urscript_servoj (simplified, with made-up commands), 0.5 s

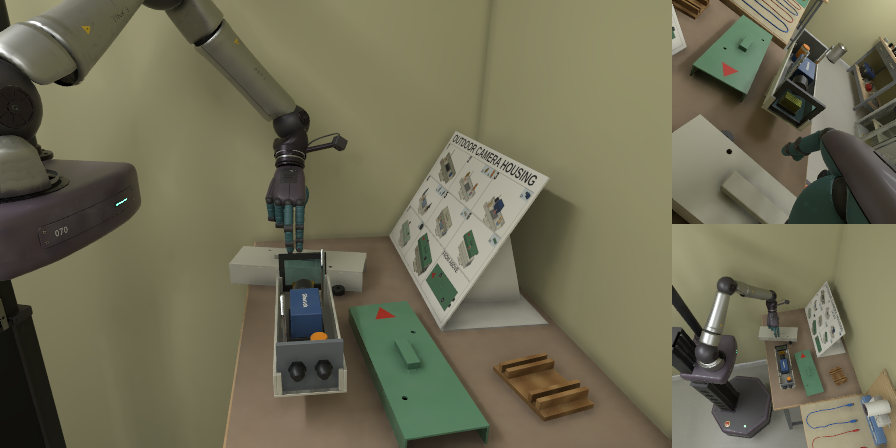R joints -75 61 -20 81 -6 70 144, 344 358 98, 1 0 -100, 17 -99 0, 96, tips 15 -12 123, 24 103 125, 6 106 125, -10 40 66, -21 39 59. Torso joints 836. Base. Camera 586 -491 455, -18 92 -35, 98 19 0
servoj([-1.3099, 1.0566, -0.3503, 1.4130, -0.1039, 1.2147, 2.5184])
rq_move(0)
set_thumb([0.015, -0.012, 0.123])
set_index([0.024, 0.103, 0.125])
set_middle([0.006, 0.106, 0.125])
set_ring([-0.010, 0.040, 0.066])
set_little([-0.021, 0.039, 0.059])
set_torso([0.836])
set_base([0.000, 0.000, 0.0000])

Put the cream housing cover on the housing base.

servoj([-1.2722, 1.1104, -0.3432, 1.3406, -0.0340, 1.2684, 2.5785])
set_index([0.024, 0.105, 0.124])
set_little([-0.021, 0.039, 0.058])
